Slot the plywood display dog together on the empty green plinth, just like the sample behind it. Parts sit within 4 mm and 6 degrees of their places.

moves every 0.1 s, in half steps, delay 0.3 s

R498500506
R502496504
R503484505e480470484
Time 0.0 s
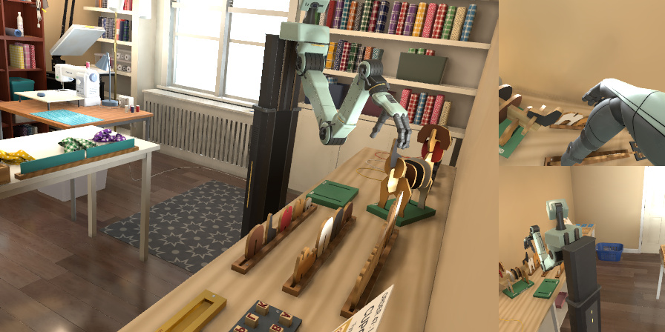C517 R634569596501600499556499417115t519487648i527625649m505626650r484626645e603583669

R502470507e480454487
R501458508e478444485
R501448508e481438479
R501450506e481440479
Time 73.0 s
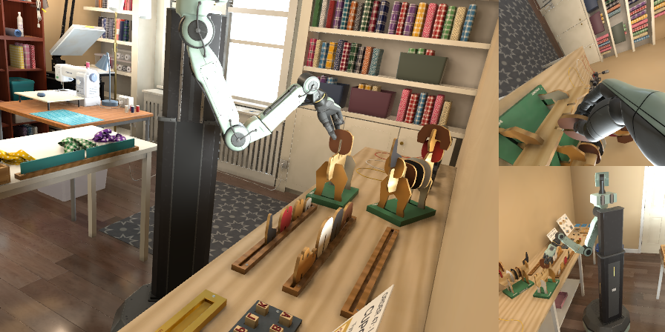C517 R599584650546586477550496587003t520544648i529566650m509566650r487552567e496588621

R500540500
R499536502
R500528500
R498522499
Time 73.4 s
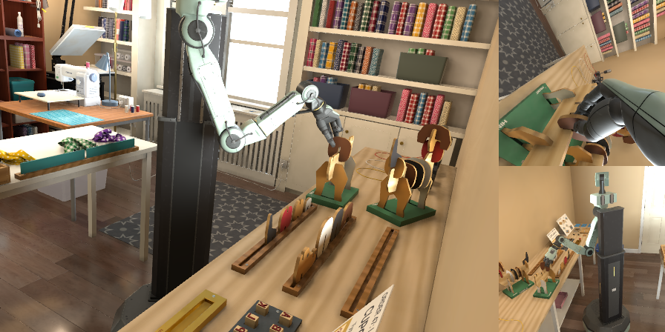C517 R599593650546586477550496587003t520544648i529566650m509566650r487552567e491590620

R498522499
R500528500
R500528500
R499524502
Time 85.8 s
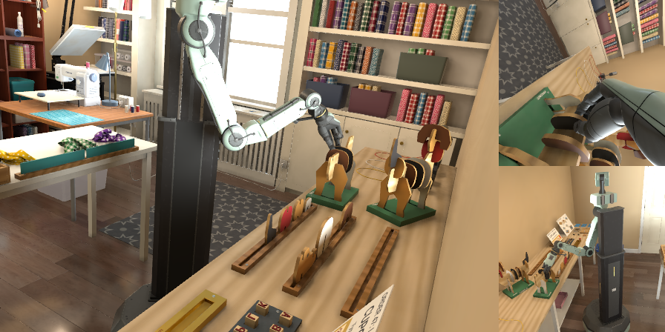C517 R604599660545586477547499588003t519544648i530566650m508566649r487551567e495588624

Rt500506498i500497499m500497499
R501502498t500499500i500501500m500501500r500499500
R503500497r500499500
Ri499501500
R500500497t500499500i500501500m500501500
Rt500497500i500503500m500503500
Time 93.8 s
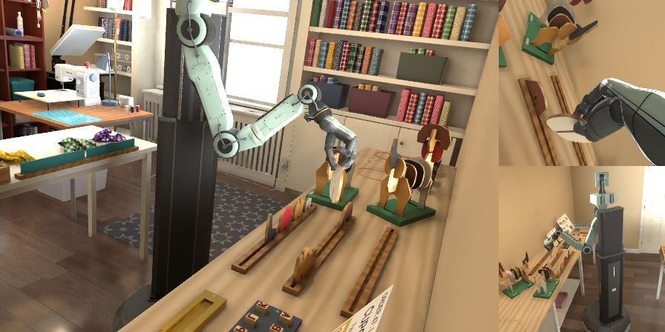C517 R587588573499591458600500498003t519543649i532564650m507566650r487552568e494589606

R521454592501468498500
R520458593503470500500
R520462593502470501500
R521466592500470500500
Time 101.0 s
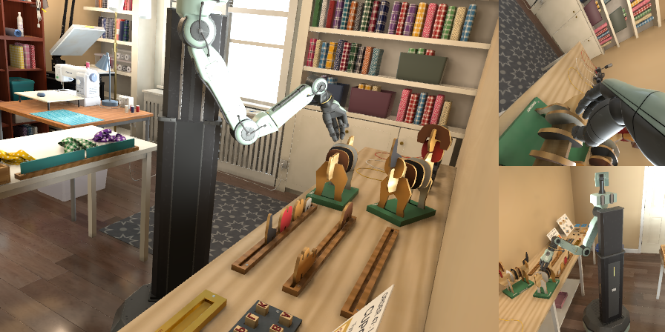C517 R602586662532591476563498578026t519534649i531579650m508579650r487548580e501585628

R434518439497538500500
R436520436497538503500
R442522435497538503500
R447524432499538502500
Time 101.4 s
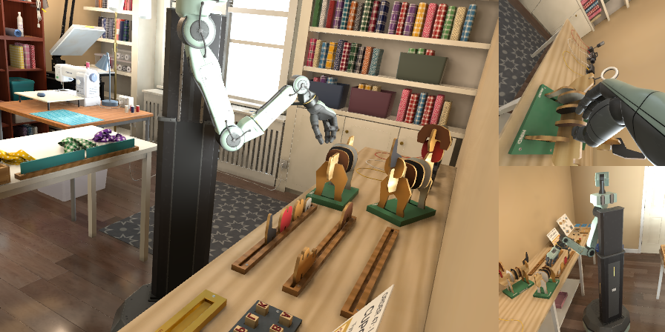C517 R587590649524592468582498557027t519533649i531579650m508579650r487548580e486592624

R454528430499538502500
R461532427497538500500
R466534424497538500500
R471536421499538502500
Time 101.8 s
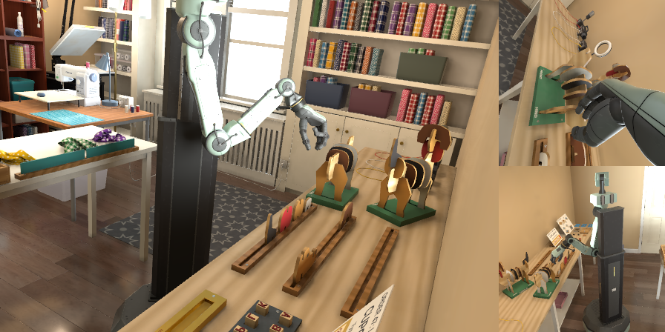C517 R574594634514592463595498531027t519533649i531579650m508579650r487548580e475595620

R478538418499538502500
R484542418499538502500
R485544416499538502500
R485544416499538502500
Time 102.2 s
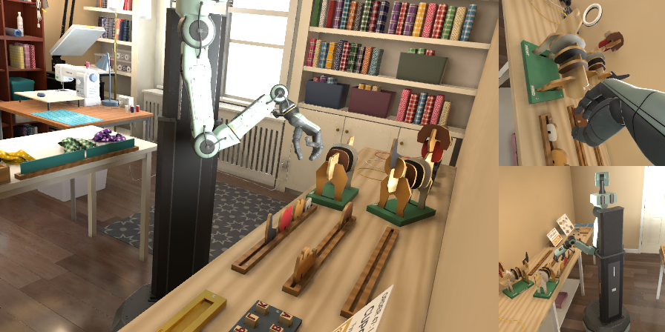C517 R566602617502592460600499503027t519533649i531579650m508579650r487548580e466597616

R486542415497538500500
R485542416497536500500
R486542419497534500500
R488542432499530502500
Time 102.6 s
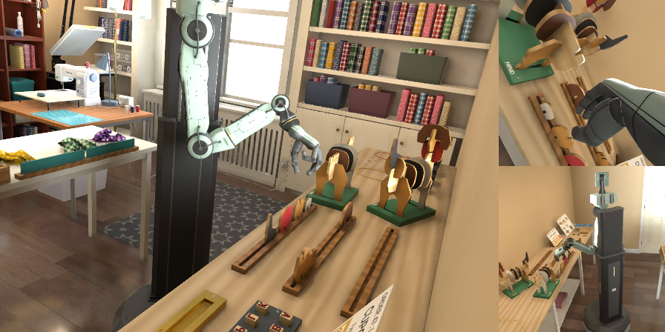C517 R563611599490592462597500474027t519533649i531579650m508579650r487548580e463597614

R494542457499520502500
R498534480
R498518493498502499500
hold
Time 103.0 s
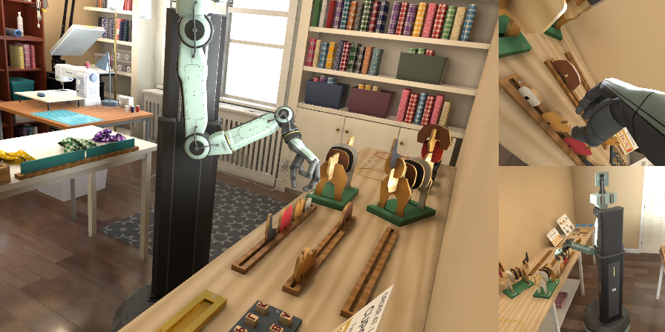C517 R560620583480592465588501452027t519533649i531579650m508579650r487548580e463597613

R500500500
hold
hold
R500516500t500501500m500499500
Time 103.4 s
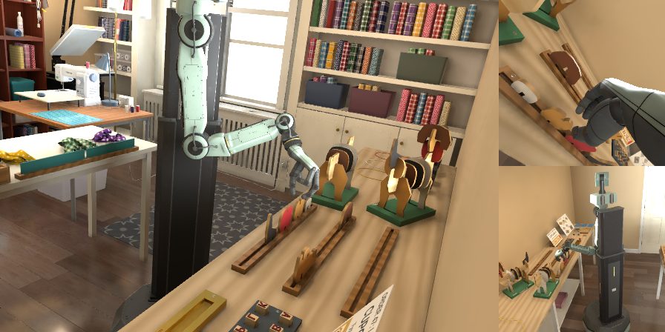C517 R559623581480591465587500450027t519533649i531579650m508579650r487548580e462597613

R500532500t500505500i500497500m500496500
R500540500i500496500m500495500
R500542500t500505500m500495500
R500538500t500504500i500496500m500495500
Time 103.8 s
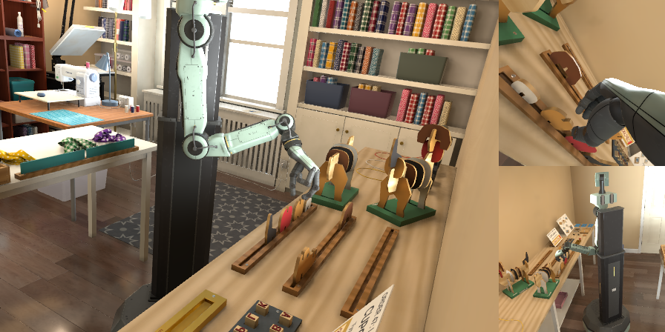C517 R559626581480591465587500450026t519533649i531579650m508578650r487548580e461597613

R500530500t500504500i500496500m500495500
R500516500t500504500i500496500m500495500
Rt500504500i500496500m500495500
Rt500505500i500496500m500495500
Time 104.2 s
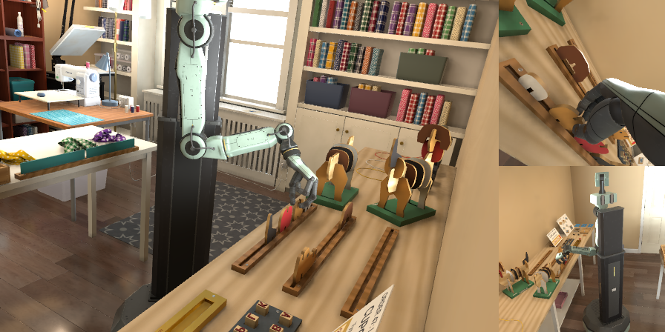C517 R560634581479591465587500450015t520539649i531574650m508572650r487548580e459598613

Rt499500500i500496500m500499500
Ri500496500m500500499
Rt500500499i500495500
Rt500503499i500501500m500499499
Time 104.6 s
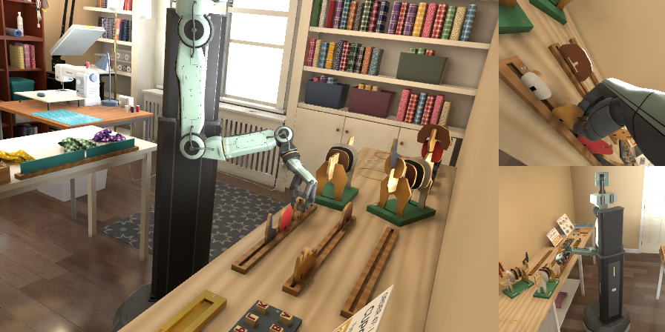C517 R560636581480591465587500450007t520542649i531569650m508568651r487548580e458598613

Rt501513496i499497498m500494498r500500498
Rt502522493i498493496m499490496r500500496
Rt503527490i498488495m499488494
Rt503525491r500500496
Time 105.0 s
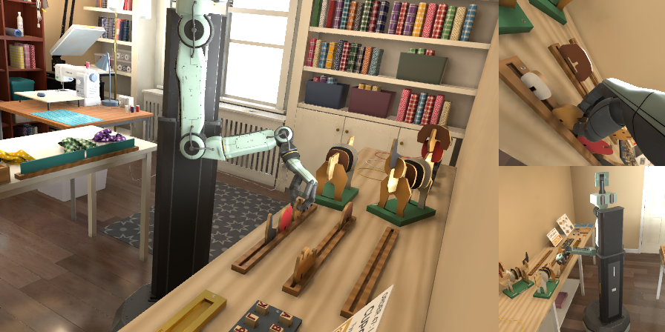C517 R560636581480591465587500450007t519542649i531567650m508568649r487548580e458598613

Rm499488494r500500497
Rr500500497
Rr500500497
hold
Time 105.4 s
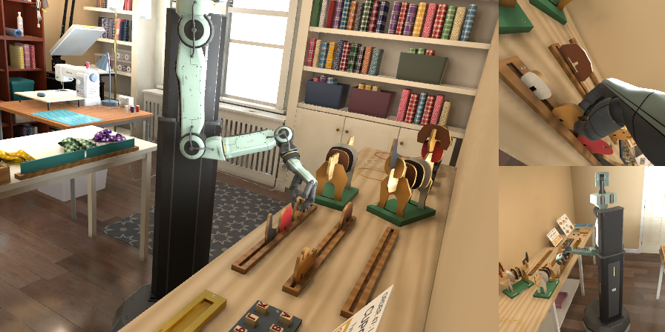C517 R560636581480591465587500450003t520545648i531567649m509567649r487548575e458598613

R500496500r500501497
R500476500
R502452501
R505430507500494500500m499487494r500501498
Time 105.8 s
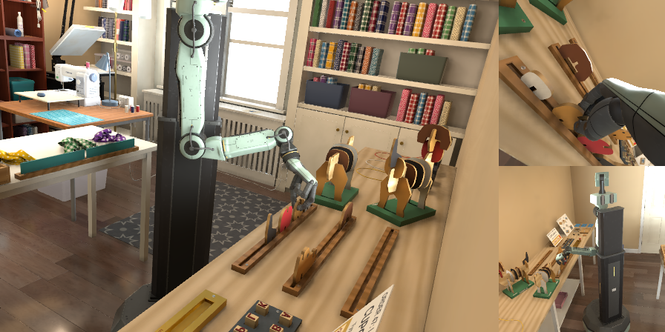C517 R560635581480591465587500450003t520545648i531567649m508567649r487549571e458598613

R508420512500486500500
R515426520500476500500
R520438526499468502500r499502499
R521448528499466502500
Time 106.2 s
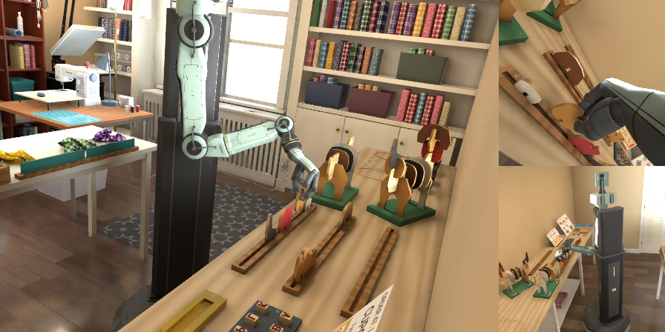C517 R561621583482591464589499455003t520545648i531567649m509567650r487550569e461597613

R523452529500466500500
R523454529500466500500
R523454529500466500500
R520454529502464501500
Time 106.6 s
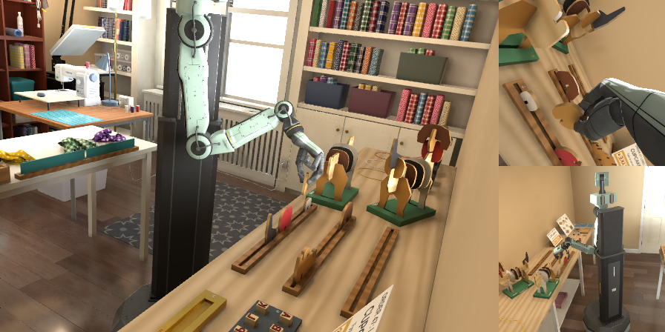C517 R566609589492591460598500479003t520545648i531567649m509567650r486552568e465597613

R520454529502464501500
R523452529500466500500
R523454529500466500500
R523454529502466501500
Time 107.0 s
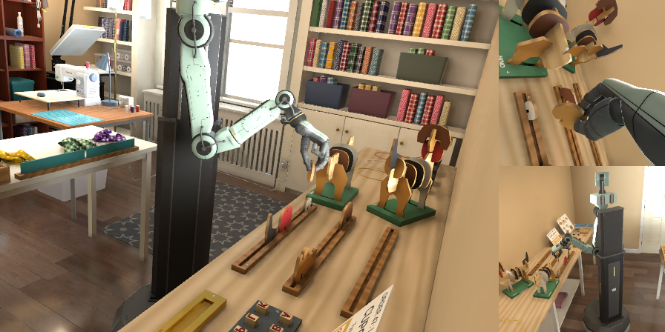C517 R571599595502591459600500506003t520545648i531567649m509567650r486552568e471596613

R523458529502466501500
R526462531501466498500
R529468534501464498500
R530472537502464501500
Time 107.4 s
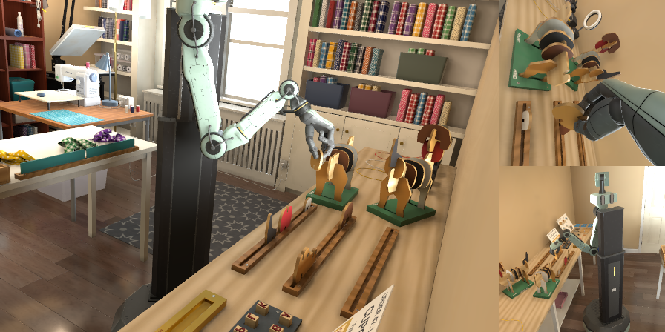C517 R577589602513591460595501532003t520545648i531567649m509567650r486552568e480594612

R533476539502466501500
R534480540500466500500
R534484540500464500500
R535482543500464500500
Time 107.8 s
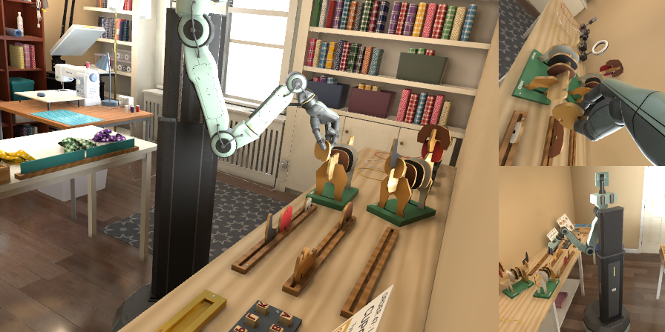C517 R584582610523591466583500556003t520545648i531567649m509567650r486552568e490591611

R536482542501466498500
R533484539503468500500
R531488535502470501500
R523500526500478500500
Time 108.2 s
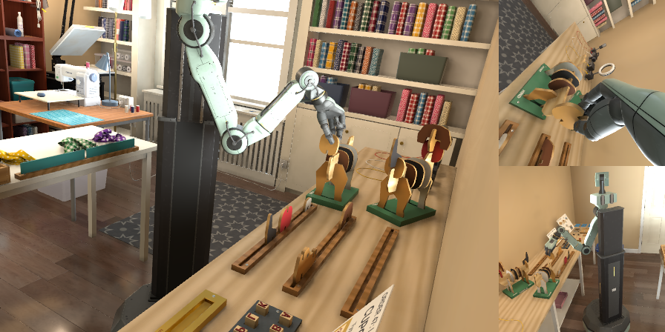C517 R592579620532591472565501576003t520545648i531567649m509567650r486552568e499587611

R512514514501488498500t503523491m498486493
R503512505501494498500
hold
hold
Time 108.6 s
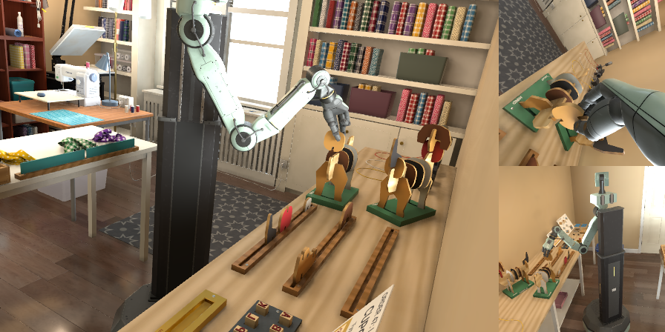C517 R597579626535591478551501586003t520545648i531567649m509567650r486552568e504584612

hold
R503504500503496500500
R504510498506494499500
R503520500503496500500
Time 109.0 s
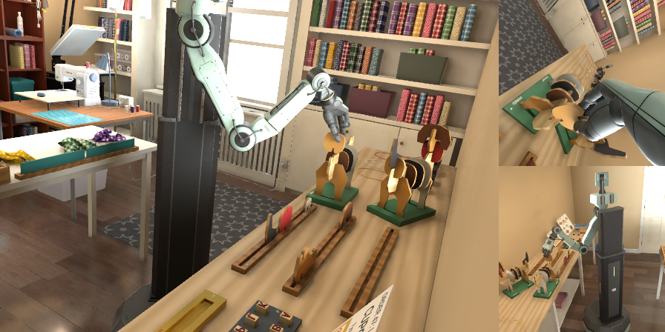C517 R597579626536591479550500587003t520545648i531567649m509567649r486552568e504585611

R501528498
R500528500
R500522500
R498520499
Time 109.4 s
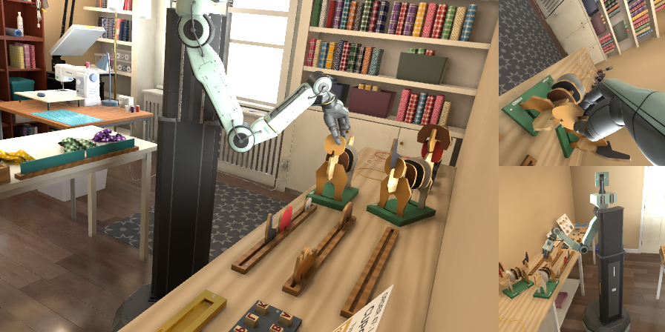C517 R598583626537591482547499588003t520545648i531567649m509567649r486552568e502586611

R498522499
R498522499
R500520500
R500520500
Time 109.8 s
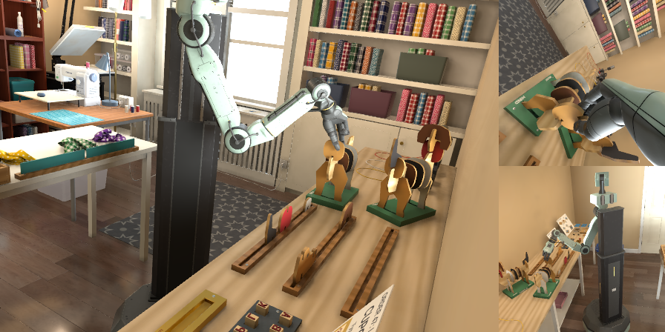C517 R598588626537591482547499588003t520545648i531567649m509567649r486552568e499587611

R499520502
R500512500
R500504500
hold
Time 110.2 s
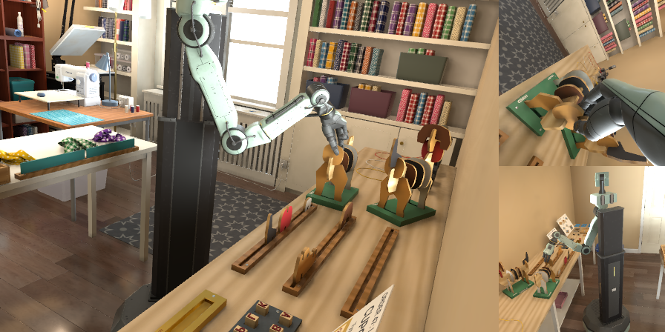C517 R598593626537591482547499588003t520545648i531567649m509567649r486552568e496588611

hold
R498502499t501512496i499495498m499493496
Rt501500500i500500501m500499500
R498500499t500499500i500501500m500501500
hold
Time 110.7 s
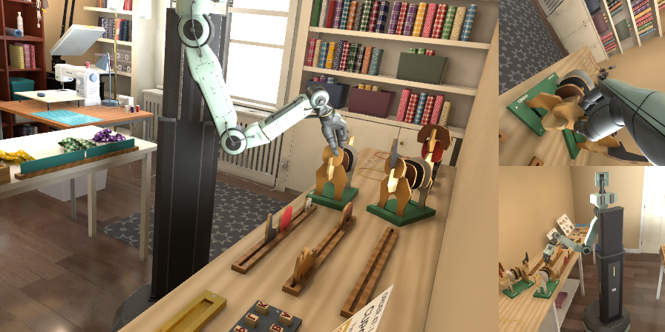C517 R598593626537591482547499588003t520544648i531567649m509567649r486552568e496588611

R500500497t500500499i500501499m500501500
Rt500499500m500501500
R500498500t500496500i500505500m500505500r500500501
Rt500491500i500510500m500510500r500498505
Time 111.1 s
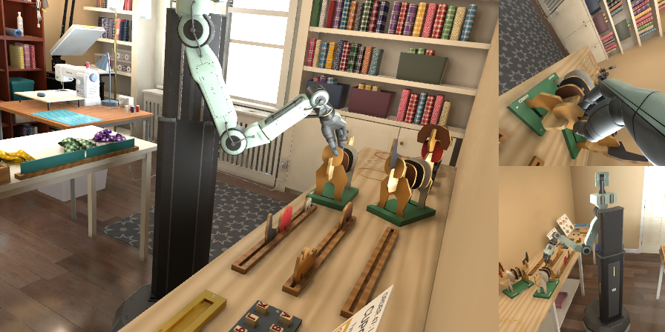C517 R598593626537591482547499588007t520542649i531569650m509568650r486552568e496588611

Rt500493500r500499506
Ri500504500m499505500r500499506
Rr501499506
R500494500t500498500i499501501m499502500r501498505
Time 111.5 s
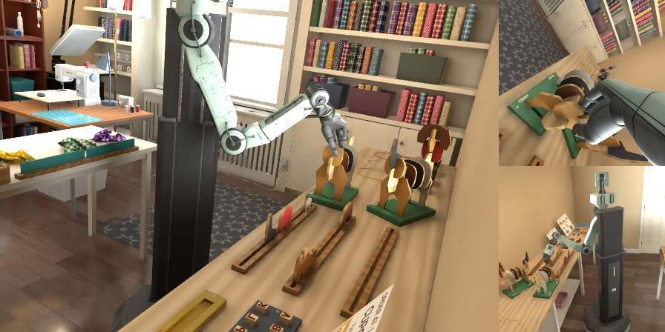C517 R598593626537591482547499588023t520535649i531577649m509577650r486550572e496588611

R500472500m500502500r501498504
R497450497r500499503
R487440484500510500500
R474444469500520500500
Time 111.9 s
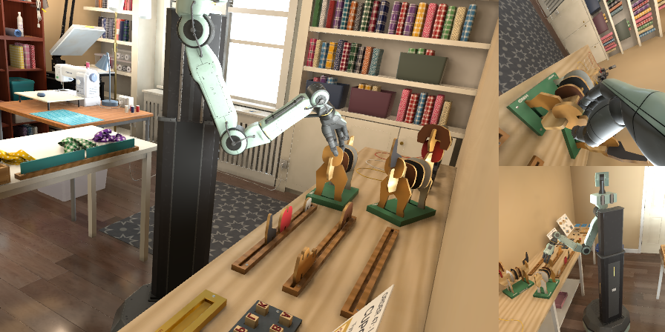C517 R598590626537591482547499588027t520533649i531579650m508579650r487549578e498588611

R462466454498528499500
R456492446498534499500
R454502442497538500500
R454504442497538500500
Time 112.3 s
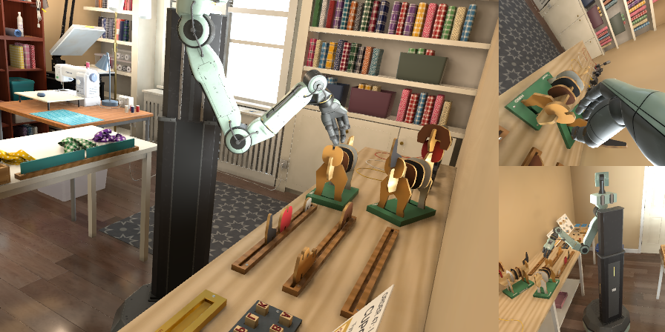C517 R593579619535591477558498581028t520533649i530580650m508580650r487548580e499587610

R455504444497538500500
R457506442496538499500
R457508442496536499500
R455512444497536500500
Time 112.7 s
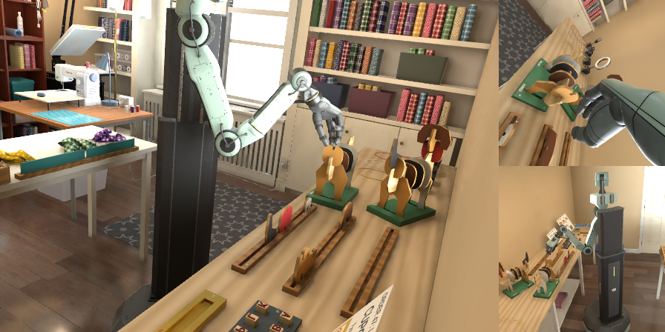C517 R582580606527590467579499561028t520533649i530580650m508580650r487548580e490591609

R459518446497538500500
R462524449496538502500
R462530449496538502500
R462536449494536501500
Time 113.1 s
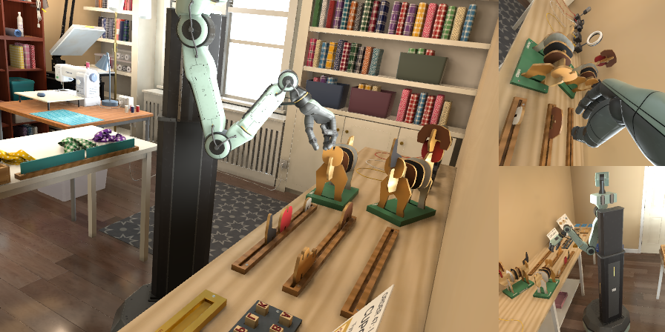C517 R573582593517590459593499537028t520533649i530580650m508580650r487548580e481594609

R463540450496536499500
R465542451497538500500
R466544452496538502500
R466546452496536502500
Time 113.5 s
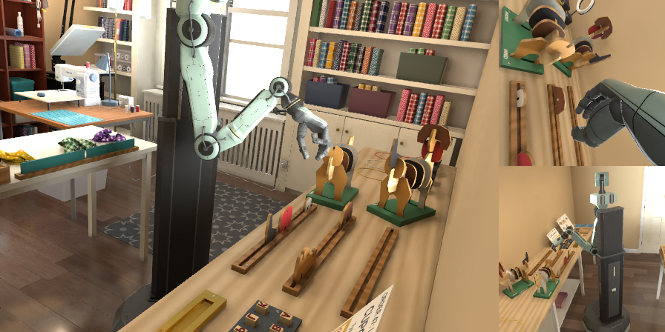C517 R564590582505589454600499510028t520533649i530580650m508580650r487548580e470596610

R466548452496536502500
R466546452497536500500
R465546451497536500500
R466548452496536502500
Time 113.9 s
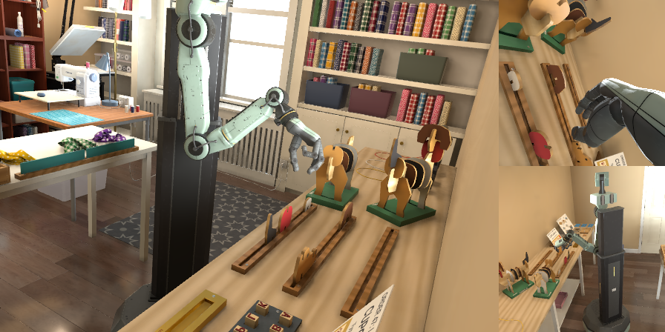C517 R556599571491588453598500481028t520533649i530580650m508580650r487548580e462597611

R471562459496532502500
R478570467497524500500
R487562482497514500500
R495546493
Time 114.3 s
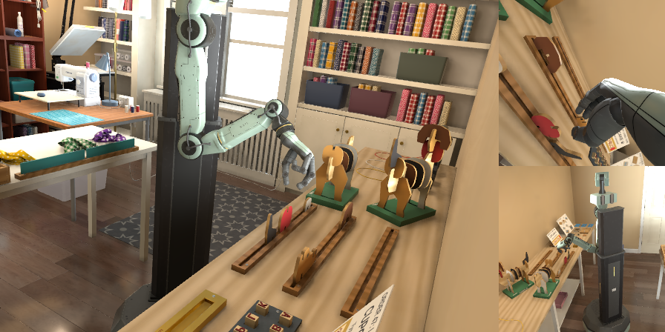C517 R548611561478587456590500456028t520533649i530580650m508580650r487548580e457598612

R498524499
hold
hold
R502504501i500498500
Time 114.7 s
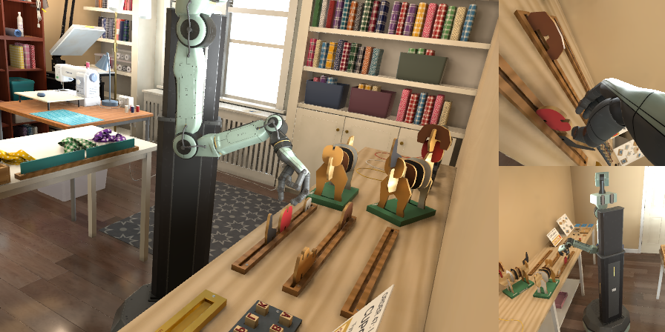C517 R546621558475586456587500450028t520533649i530580650m508580650r487548580e453598613

R502518501t500504500i500495500m500496500
R500534500t500505500i500494500m500495500
R501544498i500494500m500495500
R501546498501500498500t500504500i500494500m500495500
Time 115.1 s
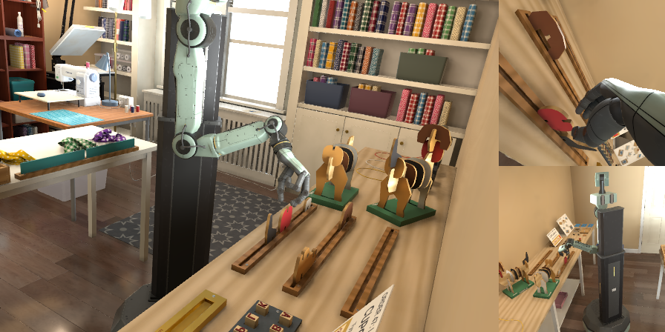C517 R546623558475586456587500450026t520533649i530578650m508579650r487548580e453598613

R500542500t500504500i500494499m500495500
R500534500i500493499m500495500
R500520500t500504500i500494500m500495500
Rt500504500m500495500
